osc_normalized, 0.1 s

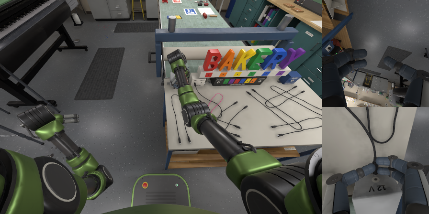R 718 -119 36, -5 14 -99, -14 98 15, 1, tips 0 -9 127, 12 10 131, -12 10 131. L 425 483 85, 48 -11 -87, -11 98 -19, 31, tips 0 25 130, 12 -24 131, -12 -24 131. Base. Head 0 55. Camera 106 1 670, 57 0 -82, 0 -100 0

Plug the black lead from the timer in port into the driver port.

[0.006, -0.002, -0.002, -0.023, 0.002, -0.007, 1.00, 0.000, 0.000, 0.000, 0.000, 0.000, 0.000, 0.000, 0.000, 0.000, 0.000, 0.000, 0.000, 0.000, 0.000, 0.000, 0.50, 0.000, 0.000, 0.000, 0.000, 0.000, 0.000, 0.000, 0.000, 0.000, 0.000, 0.000, 0.000, 0.000, 0.000]
